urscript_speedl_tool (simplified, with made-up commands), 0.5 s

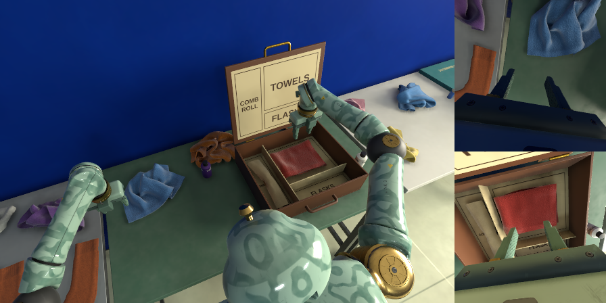R 262 737 728, 5 99 9, 92 -8 39, 51. L -398 731 418, -8 98 20, 93 0 37, 59. Base. Camera 924, -3 75 66, 100 5 0

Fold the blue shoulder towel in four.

right: speedl(in_tool([-0.022, -0.093, -0.056, 0.03, 0.03, -0.56]), a=5)
right: rq_move(151)
left: speedl(in_tool([-0.005, 0.016, -0.008, -0.04, -0.05, 0.45]), a=5)
left: rq_move(140)
set_base([0.000, 0.000, 0.000])
